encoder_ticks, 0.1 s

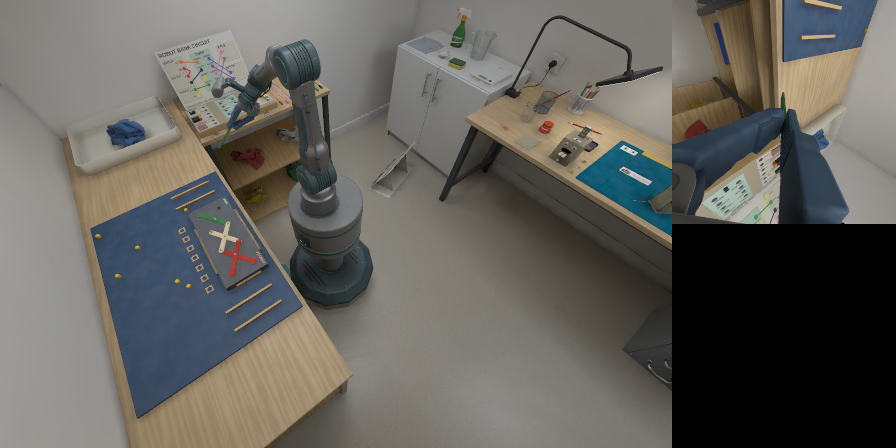R joints 94 0 125 54 52 -12, 161 -441 1018, 62 -29 -73, 66 -32 68, 2. Torso joints 48. Base. Camera 442 663 1778, -34 -45 -83, -78 63 -2
3114,2048,3466,2666,2639,1910,2,48,0,0,2048

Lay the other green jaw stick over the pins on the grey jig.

3069,2038,3404,2410,2579,2276,0,48,0,0,2048
